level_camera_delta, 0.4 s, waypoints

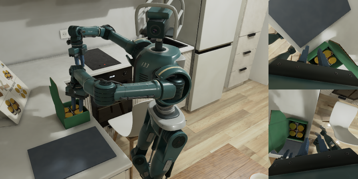R -327 553 1276, 4 100 -3, 49 1 87, 30. L -304 681 1008, -9 99 -9, -94 -6 32, 30. Base. Camera 839, 0 49 87, 100 0 0

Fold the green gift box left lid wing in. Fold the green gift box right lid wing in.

R408523467496528494500 L497454502518447498500 B500500500
